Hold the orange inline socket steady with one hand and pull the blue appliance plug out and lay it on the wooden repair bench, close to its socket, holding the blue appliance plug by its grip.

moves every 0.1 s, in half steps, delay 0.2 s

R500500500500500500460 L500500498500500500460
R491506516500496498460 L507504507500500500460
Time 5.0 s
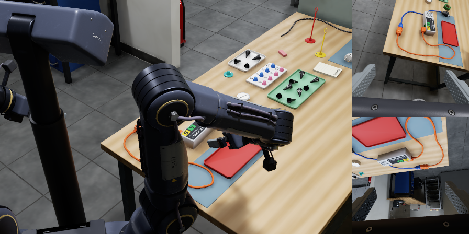C539 R533697475466566567414508449110e493617407 L414690490559565548575478437110e366622391

R475514542499488496460 L516514520502500500460
R462522568497482493500 L526522532
R454528585498478489500 L533530539502500500500
R449532592498476487460 L534532542504500501460
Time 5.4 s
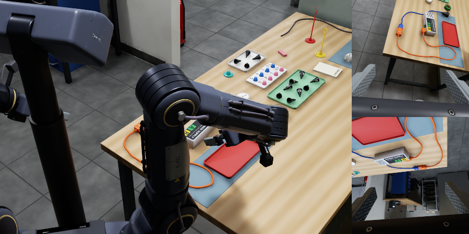C539 R530699480464567565418510444108e495617407 L416692493559565548575479437105e366621394

R446534595498474487469 L536532542504502501472
R446534593498472487500 L534530542504502503500
R446534593498472487500 L536532542
R449532590498472487500 L534530542504500501500
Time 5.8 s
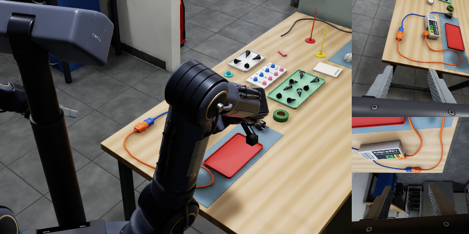C539 R521705497460571557428514432057e508618412 L422697501559564549575480436055e368621407

R447534591498470487500 L534530542
R447534591497468487500 L533532539504500501500
R447536591497466485500 L535532540504500501500
R448536587497466483500 L532532541504500501500
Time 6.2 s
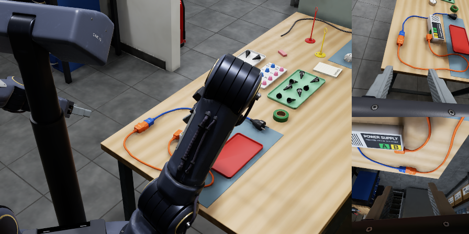C539 R508714519454577545449518416055e526623426 L431705511559564550574482436055e371623421

R448536583497466483500 L535532540504500501500
R452536578497466485500 L535530540504502501500
R455536572497464485500e495560603 L533530539504502501500
R458534567497464483500e487560595 L531532539504500503500
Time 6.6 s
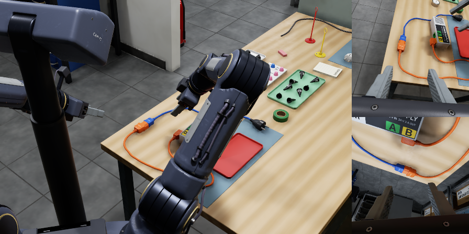C539 R497722538454583531474520406055e535634449 L438713520558563551574484435055e373627434

R459534563499464484500 L533534539504500503500
R462532556499464484500 L535534540506502501500
R468530549497464483500 L533534539506500501500
R469528543497464483500 L533532539506500501500
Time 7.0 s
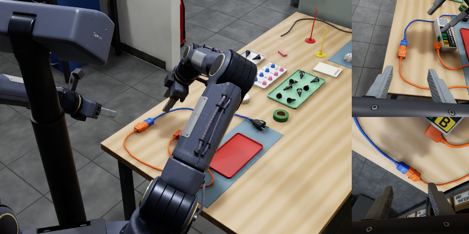C539 R489729551456588519498520402055e532646469 L445719528558563552574487434055e377633446

R472528537497464485500 L535532540506502501500
R475526532497464485500 L533536539
R476524526497466483500 L531534537506500501500
R478524520497464483500 L531536537505502503500
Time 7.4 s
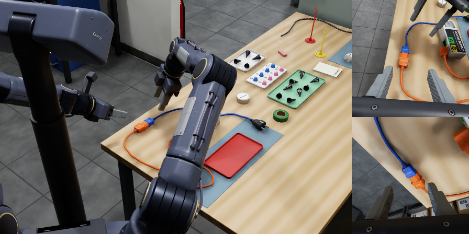C539 R482736561465593504530515406055e522658484 L453728538557562554573490433055e380642457

R483522515497464483500 L529536537505502503500
R488522510497464485500 L532538535507502504500
R489520504497464485500 L530540535509502504500
R492516498497470485500 L525536528510502502500
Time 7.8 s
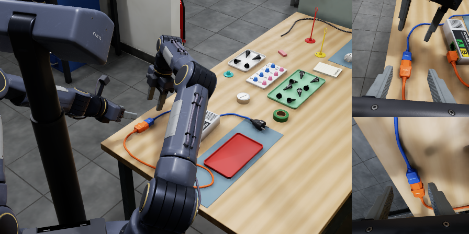C539 R479741566476597494555508417055e511668493 L460736547557561555573494431055e385650466

R495510495498476487500 L518530520508502502500
R497506493499486494500 L508516510
L504504503502500500500
hold
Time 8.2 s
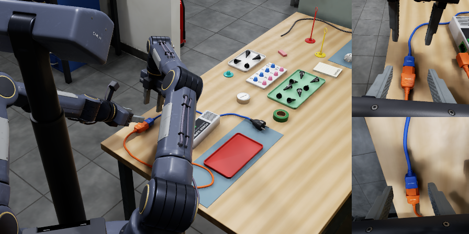C539 R477745566487598488571501430055e503675497 L464743553556559558572500430055e386661473

hold
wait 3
R497496495 L499496496
L499496494
hold
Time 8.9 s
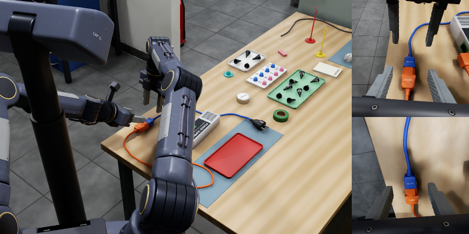C539 R477745566487598488572500430055e502675497 L465744553556559558572500430055e387663474

hold
R499502496 L500502500
R494518491 L505520505
R488538487 L510540512
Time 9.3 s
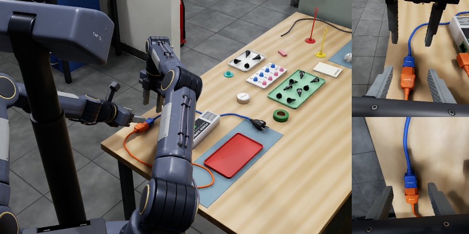C539 R477745565487598488572500430055e502675497 L465743552556559558572500430055e386662474

R485552485 L511552517
R485556485500500498500 L511554515
R488546487 L508546510
R493532493 L505532505
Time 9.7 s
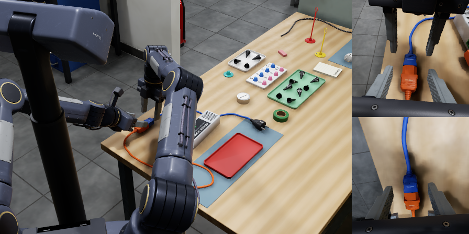C539 R475754563488598488572500430055e503675497 L467752555556559558572500430055e387670477

R497518493500500500500 L502520502
R497512495 L502512500
hold
hold
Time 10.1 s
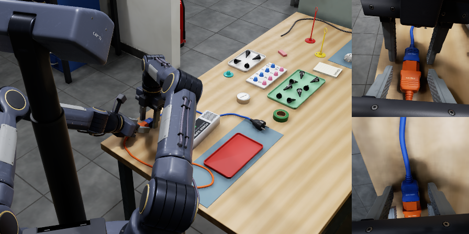C539 R473760562488599487572500430055e503677498 L468759557556559558572500430055e388678480

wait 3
R501498496500500500460 L498498498500500500460
R501498496500500500460 L498498498500500500460
R498498498500500500460 L498498498500500500460
R498498498500500500460
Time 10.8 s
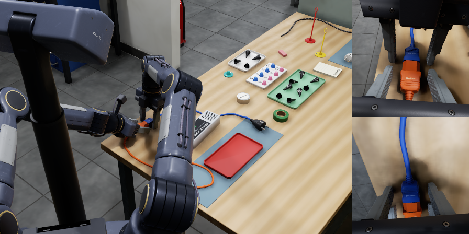C539 R473761562488598487572500430055e503678498 L468759557556559558572500430055e388679480

R498498498500500500465 L498498498502500500460
L500498498502500500464
hold
L498498498500500500500
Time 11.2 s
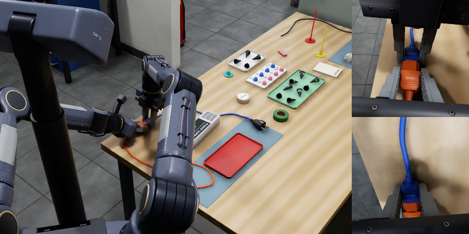C539 R473761562488598487572500430026e502678498 L468759557556559558572500430031e388679480

hold
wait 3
R504498503
R511498508
R516498511
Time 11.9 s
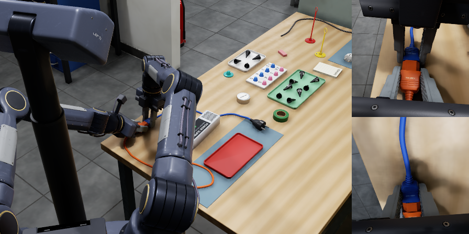C539 R473761562488598487572500430026e502678498 L468759557556559558572500430030e388679480

R521498517
R523498517
R525498519
R523498517
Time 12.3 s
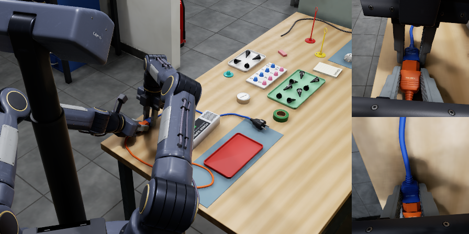C539 R474761563487598485572499431026e502681499 L469759558556558558572500430030e389679480

hold
hold
hold
hold
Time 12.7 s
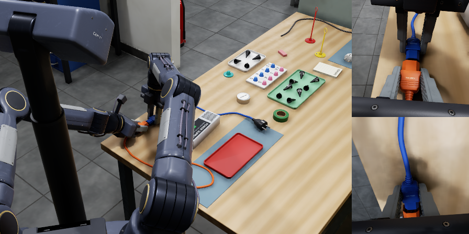C539 R478761566488598487572500430026e502683499 L468759557556559558572500430030e388679480

R507494507
R517492516
R522494521
R519498516
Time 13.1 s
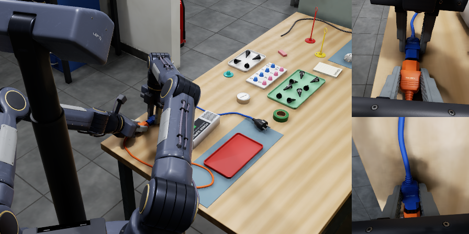C539 R478760567488598487572500430026e501684499 L468759557556559558572500430030e388679480

R513502509
R506506501
hold
hold
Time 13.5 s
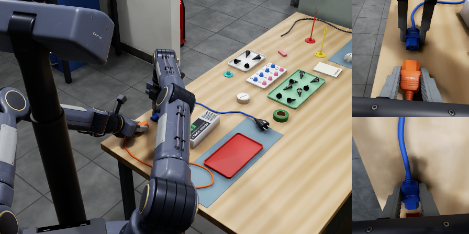C539 R482760571488598487572500430026e498691501 L468759557556559558572500430030e388679480

hold
hold
hold
hold
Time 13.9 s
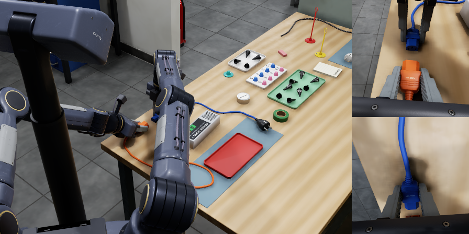C539 R482761571488598487572500430026e498693501 L468759557556559558572500430030e388679480

hold
hold
R499498496500500500534 L498498498500500500530
hold
hold
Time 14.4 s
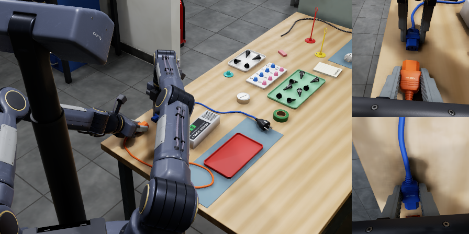C539 R482761571488598487572500430026e498693501 L468759557556559558572500430030e388679480

hold
hold
hold
R499496494
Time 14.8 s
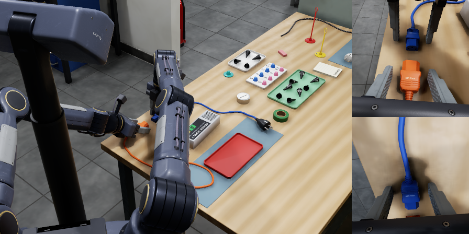C539 R482761571488598487572500430060e497693501 L468759557556559558572500430060e388679480

R501482496502500498500 L497482495
R504464499505500497500 L495462493
R509442498505500495500 L490440488
R513428497507500493500 L483430482
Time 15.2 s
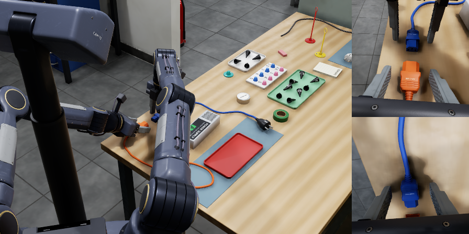C539 R483759571489599488572500430060e498691501 L468757557556559558572500430060e388677480

R515426495507500493500 L478426477
R518432493506500493500 L477434475
R515446495503500495500 L480448480
R509462494503500496500 L485466485
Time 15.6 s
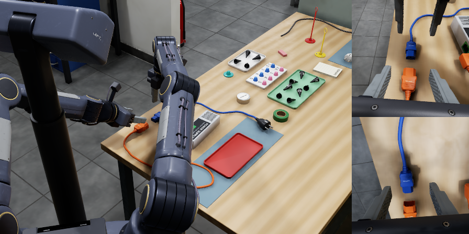C539 R486745571493599493572500430060e501679498 L465743553556559558572500430060e387664474

R505482495 L492482490
R501492496
L498498498
hold
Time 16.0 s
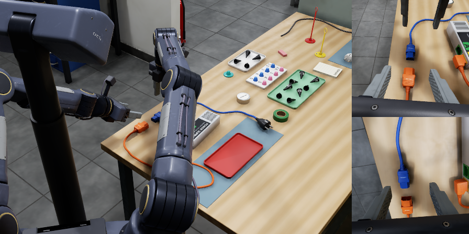C539 R488739571495600494572499430060e502673496 L462737551556559558572500430060e386656470

hold
hold
hold
hold
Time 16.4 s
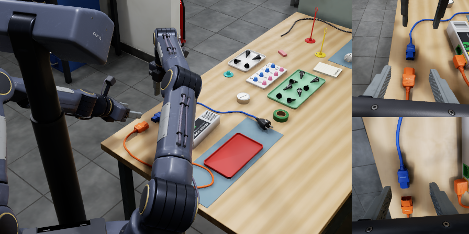C539 R488739571495600494572499430060e502673496 L462737551556559558572500430060e386656470

hold
hold
hold
hold
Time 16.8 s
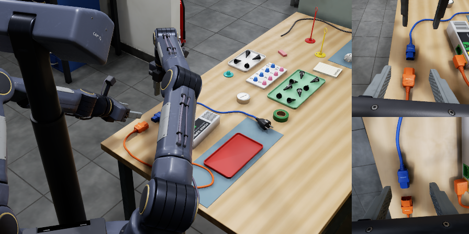C539 R488739571495600494572499430060e502673496 L462737551556559558572500430060e386656470

hold
hold
hold
hold
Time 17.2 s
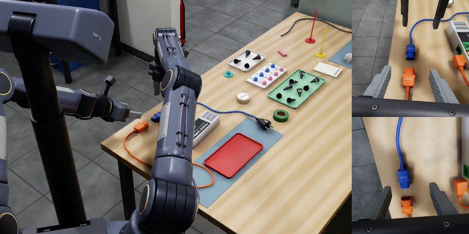C539 R488739571495600494572499430060e502673496 L462737551556559558572500430060e386656470

done
